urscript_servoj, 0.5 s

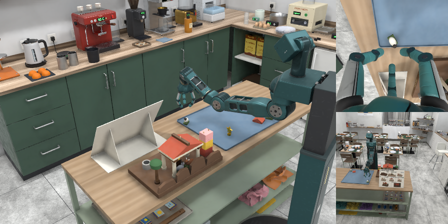R joints 5 70 50 -25 -89 -146, 703 -99 145, 0 0 -100, -70 72 1, 44, tips 0 -31 153, 26 15 153, -26 15 153. Torso joints 540. Base. Camera -361 1381 1111, 55 -68 -49, -79 -61 -4
servoj([0.0852, 1.2277, 0.8802, -0.4310, -1.5491, -2.5433])
rq_move(179)
set_thumb([0.000, -0.031, 0.153])
set_index([0.026, 0.015, 0.153])
set_middle([-0.026, 0.015, 0.153])
set_torso([0.540])
set_base([0.000, 0.000, 0.0000])

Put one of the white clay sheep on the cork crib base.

servoj([0.0855, 1.2205, 0.8777, -0.4320, -1.5387, -2.5400])
set_middle([-0.027, 0.015, 0.153])
set_torso([0.531])
set_base([0.000, 0.000, -0.0005])
